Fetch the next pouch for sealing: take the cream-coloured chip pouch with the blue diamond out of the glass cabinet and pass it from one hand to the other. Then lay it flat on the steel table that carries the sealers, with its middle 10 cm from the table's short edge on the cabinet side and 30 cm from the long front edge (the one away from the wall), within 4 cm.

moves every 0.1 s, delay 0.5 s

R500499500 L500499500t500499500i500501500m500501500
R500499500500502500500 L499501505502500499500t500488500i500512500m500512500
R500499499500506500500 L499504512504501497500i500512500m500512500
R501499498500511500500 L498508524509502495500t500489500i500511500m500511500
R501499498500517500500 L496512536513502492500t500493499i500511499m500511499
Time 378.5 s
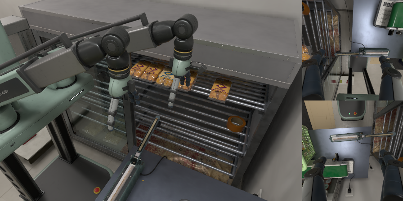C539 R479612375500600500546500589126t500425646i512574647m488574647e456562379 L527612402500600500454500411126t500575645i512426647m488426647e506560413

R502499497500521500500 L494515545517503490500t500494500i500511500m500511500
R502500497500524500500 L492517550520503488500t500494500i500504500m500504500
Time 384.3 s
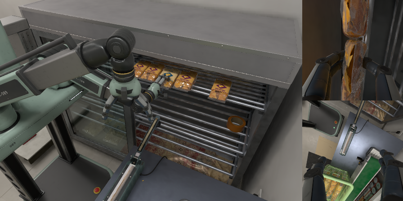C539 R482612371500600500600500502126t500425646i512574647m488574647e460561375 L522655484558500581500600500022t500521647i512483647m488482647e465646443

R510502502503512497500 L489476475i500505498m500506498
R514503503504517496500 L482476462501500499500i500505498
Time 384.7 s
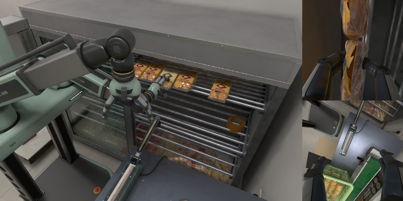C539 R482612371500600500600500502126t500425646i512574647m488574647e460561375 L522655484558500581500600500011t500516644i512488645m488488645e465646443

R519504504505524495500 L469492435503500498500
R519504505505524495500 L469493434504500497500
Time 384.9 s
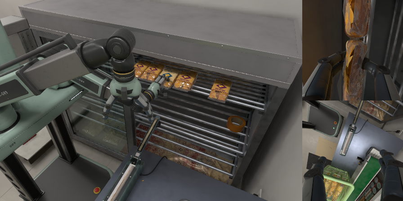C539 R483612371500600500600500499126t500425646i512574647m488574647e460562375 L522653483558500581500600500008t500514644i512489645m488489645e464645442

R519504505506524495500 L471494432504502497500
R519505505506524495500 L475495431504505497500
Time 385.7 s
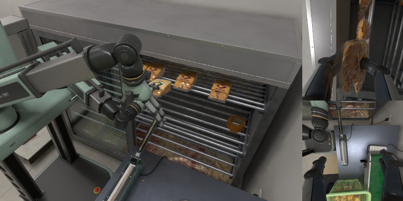C539 R494615374512599508589493454126t500425646i512574647m488574647e464564374 L506645449560493580504600505007t500514644i512490645m488490645e452642416

R519505506506524495500 L513500450502526496500
R519505506505524494500 L514501451502526496500
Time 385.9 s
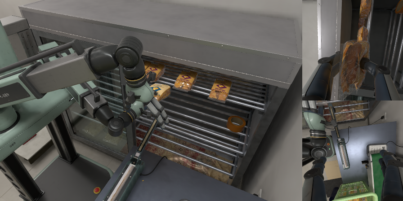C539 R498616375517598509580492440126t500425646i512574647m488574647e465566374 L504645435567490574507600506007t500514644i512490645m488490645e446643406

R519504506505524494500 L514501451502526496500
R519504506505524494500 L514501452502526496500
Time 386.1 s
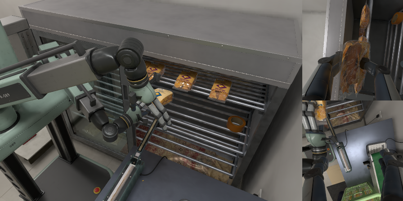C539 R501617375520597509571491430126t500425646i512574647m488574647e466567375 L505645425575488565511599507007t500514644i512490645m488490645e443645404

R519504506505524495500 L514501452502526496500
R519504506506524495500 L514500452502526496500
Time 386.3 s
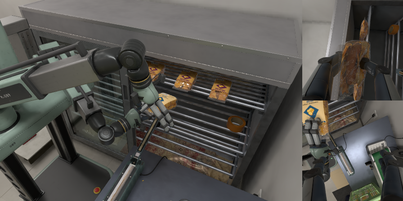C539 R503618376523597509564492423126t500425646i512574647m488574647e466567375 L506645419581486557513599506007t500514644i512490645m488490645e442645403

R519504506505524495500 L514500453502525496500
R518504505505522495500 L513501456502524496500
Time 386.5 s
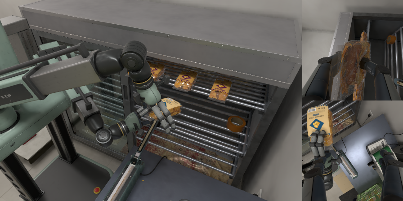C539 R506619377527596509553493416126t500425646i512574647m488574647e467569376 L508645411588484545516599505007t500514644i512490645m488490645e441646402

R515503504504518496500 L511501464502520497500
R511502503503514497500 L508501473502516497500
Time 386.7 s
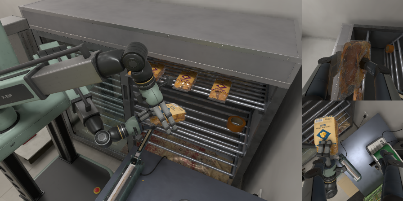C539 R510619378531595507541493409126t500425646i512574647m488574647e467570377 L511645403593481533518598504007t500514644i512490645m488490645e440648402

L505500484
hold
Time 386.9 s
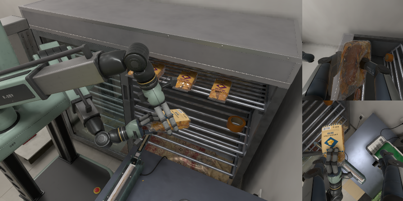C539 R513620379534594506529495404126t500425646i512574647m488574647e468571379 L513645395596479520521598502007t500514644i512490645m488490645e440649402

R501500501
L500499499500501500500
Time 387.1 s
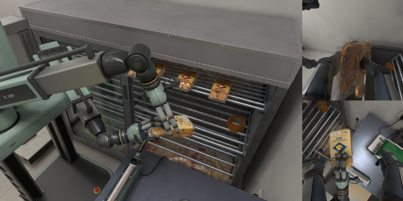C539 R516621379537593504517497401126t500425646i512574647m488574647e470572381 L515645388597477507523597500007t500514644i512490645m488490645e441650402

L500498500
hold
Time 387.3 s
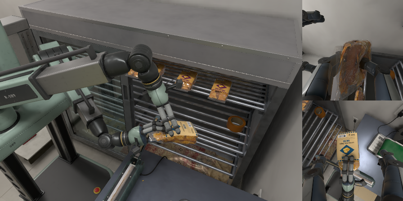C539 R518621380539592502508499400126t500425646i512574647m488574647e470573382 L516646382597475497525597499007t500514644i512490645m488490645e443651402

hold
L500499500
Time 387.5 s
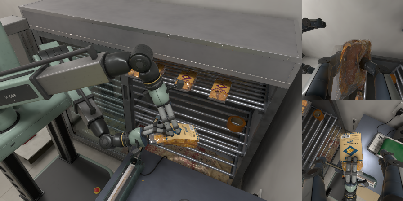C539 R519621380540592502505500400126t500425646i512574647m488574647e471573382 L517646380596474494526597498007t500514644i512490645m488490645e443652403

hold
hold
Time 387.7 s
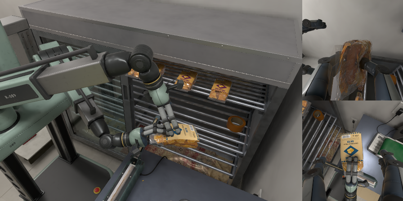C539 R519622380540592501504500400126t500425646i512574647m488574647e471573382 L517646380596474493526597498007t500514644i512490645m488490645e444652403

hold
hold
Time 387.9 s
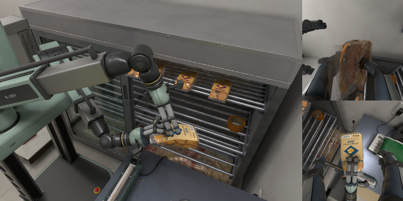C539 R519622380540592501504500400126t500425646i512574647m488574647e471573382 L517646380596474493525597498007t500514644i512490645m488490645e444652403

hold
hold
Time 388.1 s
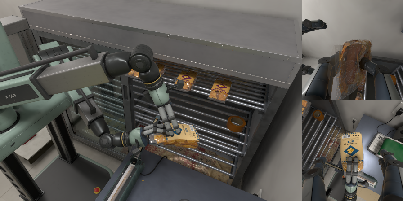C539 R519622380540592501504500400126t500425646i512574647m488574647e471573382 L517646380596474493525597498007t500514644i512490645m488490645e444652403

hold
hold
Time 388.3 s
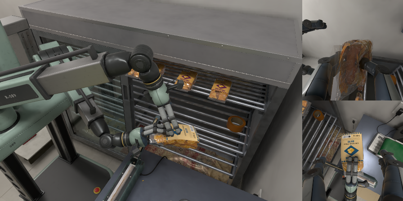C539 R519622380540592501504500400126t500425646i512574647m488574647e471573382 L517646380596474493525597498007t500514644i512490645m488490645e444652403

hold
hold
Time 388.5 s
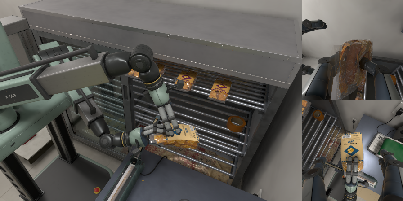C539 R519622380540592501504500400126t500425646i512574647m488574647e471573382 L517646380596474493525597498007t500514644i512490645m488490645e444652403

hold
R501506501500500499500t500502500
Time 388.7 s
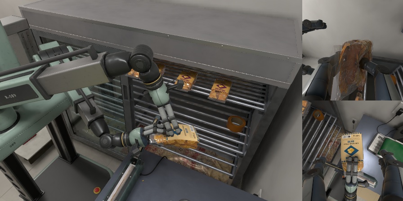C539 R519622380540592501505500400126t500425646i512574647m488574647e471573382 L517646380596474493525597498007t500514644i512490645m488490645e444652403

R503515502t500508503i500494502m500494502
R505528504501500498500t500503500i500497500m500497500
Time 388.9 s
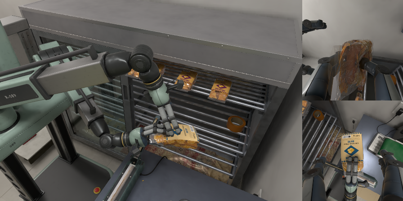C539 R519622380540592501505500400126t500425646i512574647m488574647e471573382 L517646380596474493525597498007t500514644i512490645m488490645e444652403

R508538505501500497500t500509502i500493502m500493502
R510544505t500498498i500500499m500500499
R513546504500500497500t500507502i500494502m500494502
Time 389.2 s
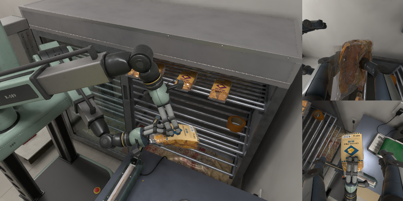C539 R519622380540592501505500400126t500425646i512574647m488574647e471573382 L517646380596474493525597498007t500514644i512490645m488490645e444652403

R515544503t500495499i500502499m500502499
R516540502t500496499
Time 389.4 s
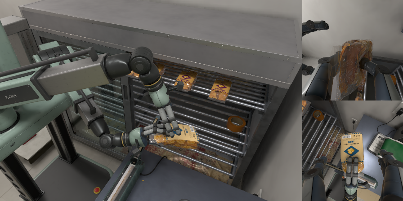C539 R519624380541591501505500400125t500429647i512571648m488571648e471575383 L517646380596474493525597498007t500514644i512490645m488490645e444652403

R514533502t500495498i500504498m500504498
R511526501
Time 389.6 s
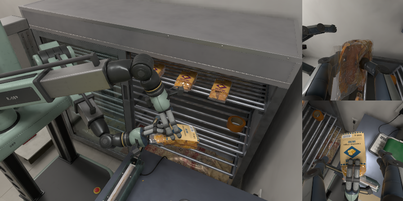C539 R521630381542591502505500400119t500433647i512568648m488568648e471579383 L517646380596474493525597498007t500514644i512490645m488490645e444652403

R507516501
hold
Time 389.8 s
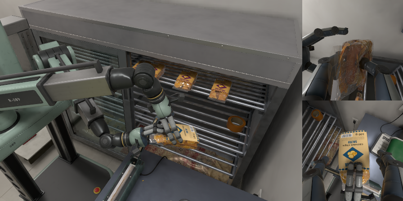C539 R523637382543590502505500400117t500433647i512567648m488567648e472586383 L517646380596474493525597498007t500514644i512490645m488490645e444652403

hold
hold
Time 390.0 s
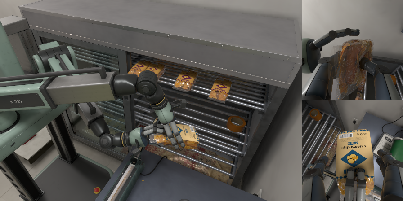C539 R525644382544590502505500400123t500429646i512569648m488569648e474592384 L517646380596474493525597498007t500514644i512490645m488490645e444652403

hold
Rt500503500i500496500m500496500
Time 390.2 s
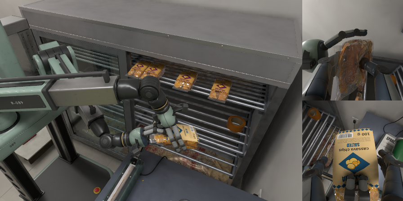C539 R527648382544590502505500400125t500429646i512570647m488570647e475596384 L517646380596474493525597498007t500514644i512490645m488490645e444652403

Rt500512500i500488500m500488500
Rt500512500i500488500m500488500
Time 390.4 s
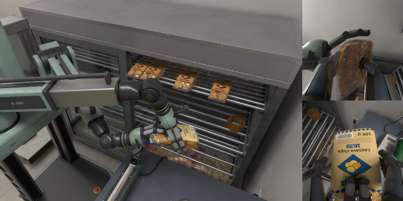C539 R528649382544590502505500400125t500429646i512570647m488570647e476597384 L517646380596474493525597498007t500514644i512490645m488490645e444652403

Rt500510500i500489500m500489500
Rt500506500i500488500m500489500
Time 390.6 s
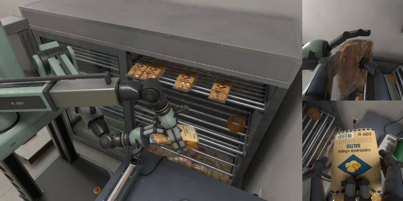C539 R528649383544590502505500400125t500428646i512570647m488570647e476598384 L517646380596474493525597498007t500514644i512490645m488490645e444652403

Rt500504500i500488500m500488500
Rt500505500i500488500m500488500
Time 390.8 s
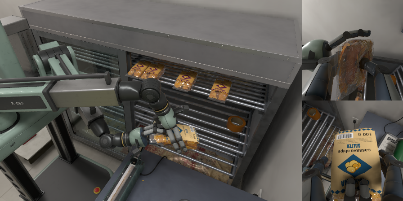C539 R528649383544590502505500400121t500430646i512568647m488568647e476598384 L517646380596474493525597498007t500514644i512490645m488490645e444652403

Rt500507500i500488500m500488500
Rt500508500i500488500m500488500
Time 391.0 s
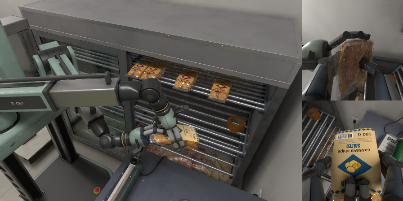C539 R528649383544590502505500400103t500440646i512559647m488559647e476598384 L517646380596474493525597498007t500514644i512490645m488490645e444652403

Rt500509500i500488500m500488500
Rt500509500i500489500m500489500
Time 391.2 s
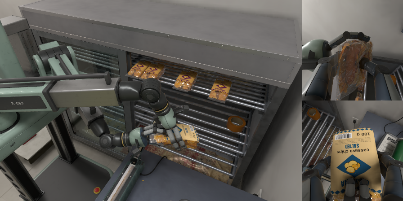C539 R528649382544590502505500400093t500443646i512553647m488553647e476598384 L517646380596474493525597498007t500514644i512490645m488490645e444652403

Rt500509500i500495500m500495500
Rt500509500i500495500m500495500
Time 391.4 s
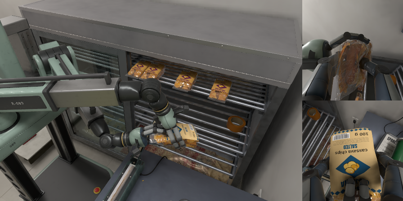C539 R528649382544590502505500400084t500446646i512547647m488547647e476598384 L517646380596474493526597498006t500513644i512490645m488490645e444652403

Rt500511500i500495500m500495500
Rt500500499i500498499m500498499
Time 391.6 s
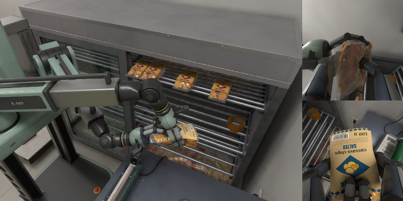C539 R528649382544590502505500400074t500450646i512541647m488541647e476598384 L517646380596474493526597498006t500513644i512490645m488490645e444652403

Rt500503499i500494499m500494499 Lt500494498
Rt500507498i500491498m500491498
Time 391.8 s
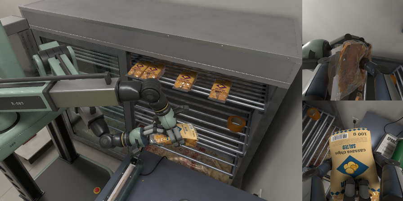C539 R528649382544590502505500400063t500456646i512536647m488536647e476598384 L517646380596474493526597498006t500513643i512490645m488490645e444652403

Rt500510499i500490499m500490499
Lt500494498i500506499m500505499
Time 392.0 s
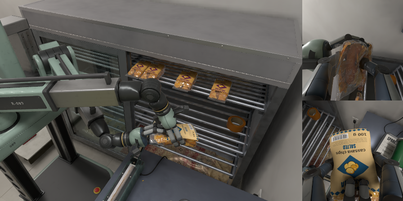C539 R528649382544590502505500400060t500459646i512536647m488536647e476598384 L517646380596474493526597498006t500513643i512490645m488490645e444652403

Rt500508499i500492499m500492499 Li500506498
Rt500508499i500492499m500492499 L500499500
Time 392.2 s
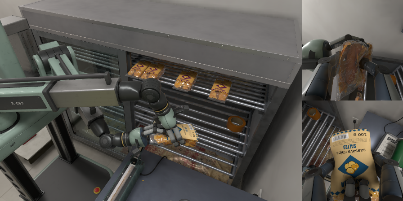C539 R528649382544590502505500400058t500459646i512535647m488535647e476598384 L517646380596474493526597498006t500513643i512490645m488490645e444652403

Rt500506499 Li500505498
Rt500504500 Lt500496499i500504499m500504499
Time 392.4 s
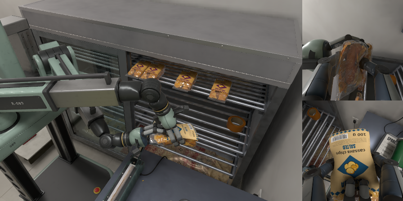C539 R528649382544590502505500400052t500463645i512531646m488532646e476598384 L517646380596474493526597498006t500513643i512490645m488490645e444652403

Rt500502500i500496500m500496500 Lt500498499i500503499m500503499
Rt500501500i500497500 Lt500498500i500502500m500502500
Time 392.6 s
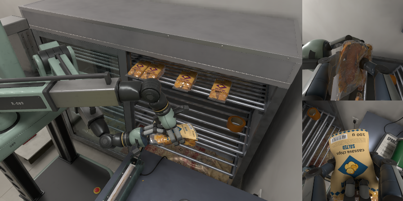C539 R528649382544590502505500400045t500466645i512528646m488529646e476598384 L517646380596474493526597498005t500512643i512490646m488490645e444652403

Rt500501500i500498500m500497500 Lt500499500m500501500
Rt500501500 Lt500499500i500502500
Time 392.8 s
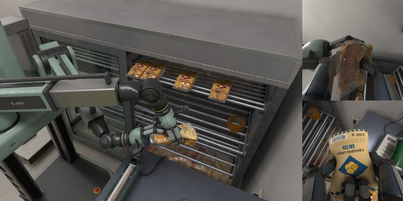C539 R528649382544590502505500400041t500469645i512526646m488527646e476598384 L517646380596474493526597498005t500512643i512490645m488491645e444652403

Rt500501500m500497499 Lt500499500i500502499
Rt500501500i500498500 Lt500499500i500501499m500501500
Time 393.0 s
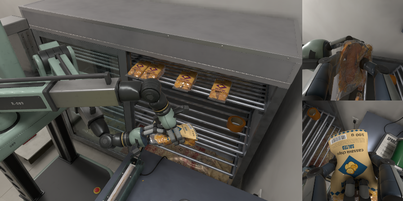C539 R528649382544590502505500400040t500469645i512525646m488526646e476598384 L517646380596474493526597498005t500513644i512490646m488491646e444652403

Rt500501500 Lt500499500
Rt500501500m500498500 Lt500499500i500501500m500501500
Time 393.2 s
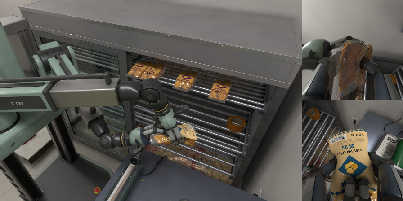C539 R528649382544590502505500400041t500468645i512526647m488526647e476598384 L517646380596474493526597498007t500514644i512489646m488490646e444652403

Lm500501500
Lt500499500
hold
Ri500498499 Lt500499500
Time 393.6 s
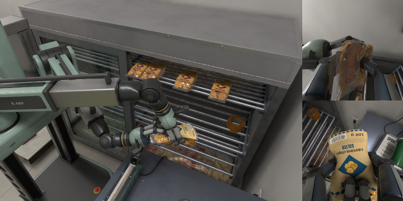C539 R528649382544590502505500400043t500467645i512526647m488527647e476598384 L517646380596474493526597498009t500515645i512489646m488489646e443652403

hold
hold
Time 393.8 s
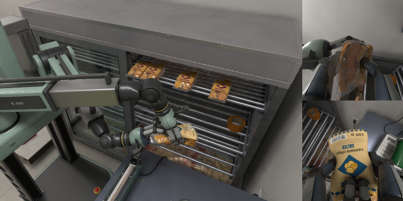C539 R528649382544590502505500400044t500466646i512527647m488527647e476598384 L517646380596474493526597498010t500515645i512488647m488489647e443652403

hold
Rt500501500
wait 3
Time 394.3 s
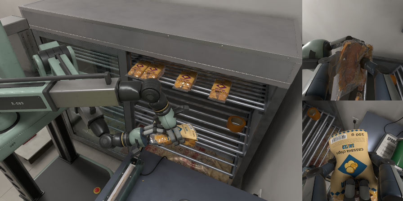C539 R528649382544590502505500400045t500465646i512527647m488528647e476598384 L517646380596474493526597498011t500516646i512488647m488488647e443652403

hold
hold
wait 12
